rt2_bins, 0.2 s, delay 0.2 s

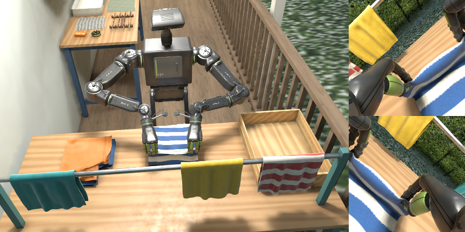R 561 -98 898, 29 5 -96, 94 16 29, 1, tips 16 33 124, 22 48 125, 5 49 127, -13 47 122, -28 49 110. L 563 88 896, 28 -6 -96, -94 17 -28, 0, tips 16 -39 124, 21 -53 126, 8 -52 126, -13 -47 122, -28 -49 109. Base. Camera 1667 -25 2119, -75 2 -66, 6 100 -3

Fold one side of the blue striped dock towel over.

0 114 129 126 128 120 129 255 128 128 128 128 128 128 128 128 128 128 128 128 128 128 128 114 128 126 127 119 128 255 128 128 128 128 128 128 128 128 128 128 128 128 128 128 128 128 128 128
